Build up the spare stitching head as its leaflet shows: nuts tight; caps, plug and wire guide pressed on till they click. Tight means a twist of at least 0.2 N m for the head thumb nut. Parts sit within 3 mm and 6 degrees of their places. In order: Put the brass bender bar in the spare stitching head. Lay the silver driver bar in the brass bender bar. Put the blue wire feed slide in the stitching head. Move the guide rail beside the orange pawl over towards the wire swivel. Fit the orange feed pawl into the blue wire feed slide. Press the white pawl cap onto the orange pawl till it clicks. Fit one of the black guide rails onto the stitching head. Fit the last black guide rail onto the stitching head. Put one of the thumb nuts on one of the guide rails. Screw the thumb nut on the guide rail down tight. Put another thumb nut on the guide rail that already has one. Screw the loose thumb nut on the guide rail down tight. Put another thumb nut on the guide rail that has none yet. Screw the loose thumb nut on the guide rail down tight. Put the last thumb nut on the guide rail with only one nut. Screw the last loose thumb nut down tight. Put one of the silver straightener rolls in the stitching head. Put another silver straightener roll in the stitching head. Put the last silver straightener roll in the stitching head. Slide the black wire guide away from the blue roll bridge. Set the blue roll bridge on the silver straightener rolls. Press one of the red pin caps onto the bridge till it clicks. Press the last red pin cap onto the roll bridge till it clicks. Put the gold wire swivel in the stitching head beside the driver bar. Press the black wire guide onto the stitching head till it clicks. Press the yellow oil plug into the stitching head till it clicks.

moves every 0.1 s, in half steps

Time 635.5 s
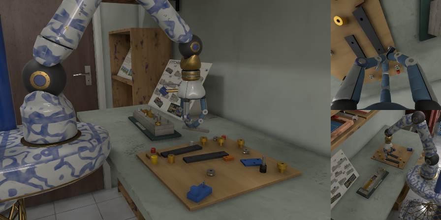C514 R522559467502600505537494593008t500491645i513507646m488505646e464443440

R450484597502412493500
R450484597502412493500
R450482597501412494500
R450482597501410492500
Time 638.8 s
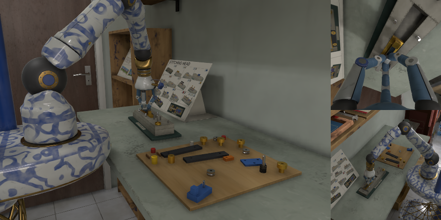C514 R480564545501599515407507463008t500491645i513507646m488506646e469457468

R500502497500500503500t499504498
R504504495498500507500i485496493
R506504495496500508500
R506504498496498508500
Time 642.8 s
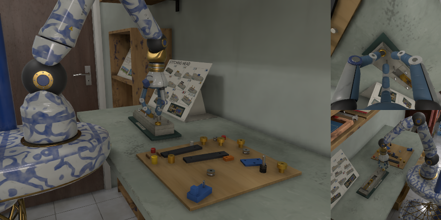C514 R493556493494600500444497583028t500478647i519511647m481511646e456440446

R522506395493594498500
R522508395494592499500
R522508395496592498500
R521506397496594498500
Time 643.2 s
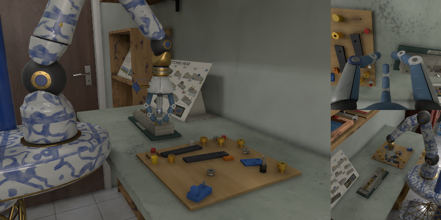C514 R498558471495600500510500599028t500478647i519511647m481511646e451437440

R521506397494594499500
R523506396494592499500
R522508395496592498500
R522506395496592498500
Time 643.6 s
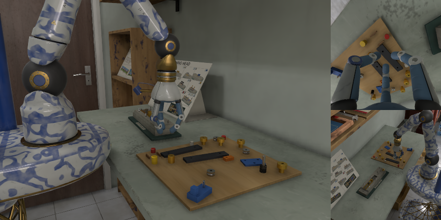C514 R502559448496600500572503570028t500478647i519511647m481511646e450436436

R523506393496592498500
R525508392496590498500
R524508391496588498500
R522506392496584498500
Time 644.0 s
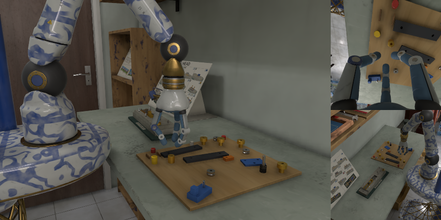C514 R507561425497600501599503510028t500478647i519511647m481511646e454438431

R522506392496580498500
R522508392496574498500
R525508392496570498500
R522508399498562497500
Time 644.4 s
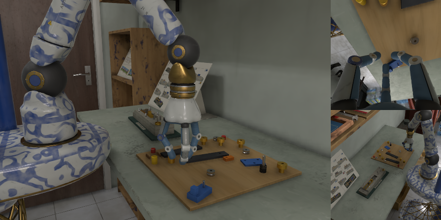C514 R512563402498600500589502455028t500478647i519511647m481511646e461441426

R519508411499550498500
R514508435499534498500
R511508457499520498500
R505508479499510498500
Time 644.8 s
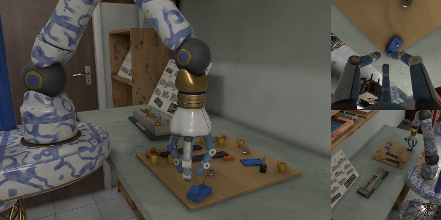C514 R516565387499600500573501432028t500478647i519511647m481511646e467445421

R501508492
hold
R500502500
hold
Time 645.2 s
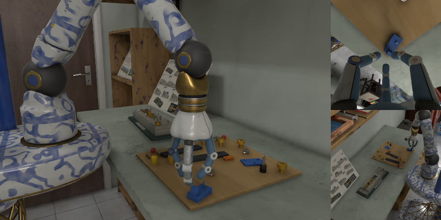C514 R516566386499600500572501431028t500478647i519511647m481511646e468446420

hold
R503504500
R507508500
R509510498502502499500
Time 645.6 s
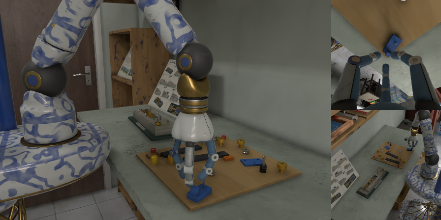C514 R517567386499600500572501431028t500478647i519511647m481511646e469447420

R509510498
R504518499
R501524502
R500522500
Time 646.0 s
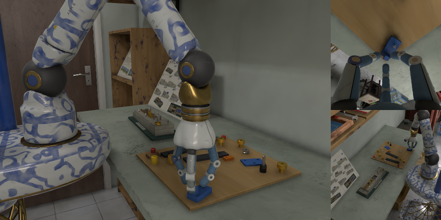C514 R518571386499600500571501430028t500478647i519511647m481511646e471449419

R500516500t500503500i498499500m502499500
R500510500t500506500i496498500m504498500
R500506500
R500504500t500506500i496497500m504498500
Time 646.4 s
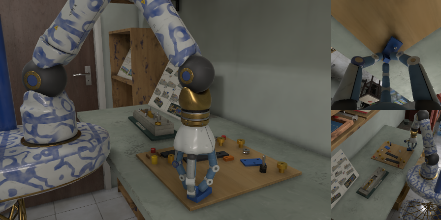C514 R518573386499600500571501430020t500483647i516509647m484509647e473450418

Rt500506500i496497500m504497500
Rt500506500i496497500m504497500
Rt500506500i495498500m504497500
Rt500501500i499500500m505498500
Rt500504498i495498498m504498498
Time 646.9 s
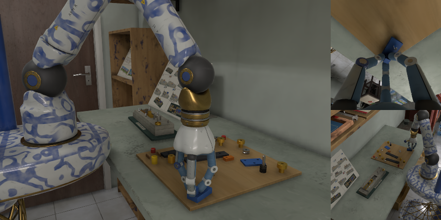C514 R517573386499600500571501430011t500489648i514507648m487507647e473450418

Rt500508495i489494494m509495494
Rt500510495i487493493m511494493
Rt500508496
hold
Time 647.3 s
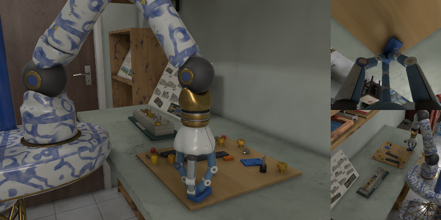C514 R518574386499600500571501430008t500491646i513506647m488506646e473450418

R500496500m510496495
R500490500
R500480503i488495494
R497472522500496500500
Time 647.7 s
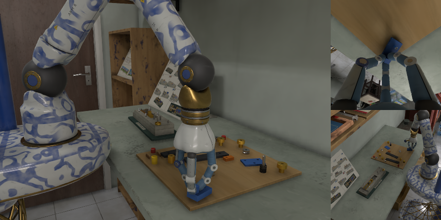C514 R518572386499600500571501430008t500491646i513506647m488506646e472449419

R490468547500492500500
R483468575498488501500
R480470594498484501500t500507496i486495492m512495493
R480476604500480503500t500508495i484494491m513494492
